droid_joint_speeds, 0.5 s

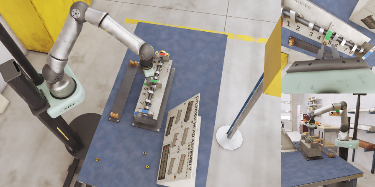R joints -6 39 -61 98 37 66 133, 455 -307 199, -1 0 -100, -31 -95 1, 21. Torso joints 575. Base. Camera 64 -971 1347, 23 46 -86, 83 -55 -7

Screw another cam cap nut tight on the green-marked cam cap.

[0.68, -0.18, 0.42, -0.07, -0.31, -0.10, -1.93, 0.71, 0.000, 0.000, 0.000, 0.000]
